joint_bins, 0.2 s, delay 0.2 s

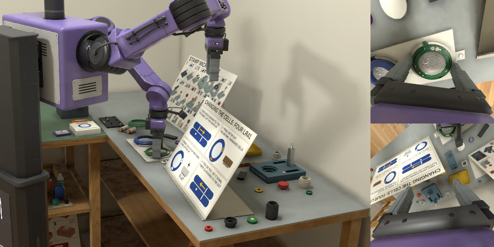R joints 165 58 24 115 90 99 -134, 431 -322 337, 0 0 -100, 68 73 0, 94. L joints 92 -13 55 78 82 65 22, 384 -124 26, 0 0 -100, -75 -66 0, 94. Torso joints 791. Base. Camera -912 -1469 742, 69 65 -31, 69 -72 4

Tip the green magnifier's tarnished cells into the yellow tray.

128 128 128 128 128 128 128 255 128 128 128 128 128 128 128 216 128 128 128 128
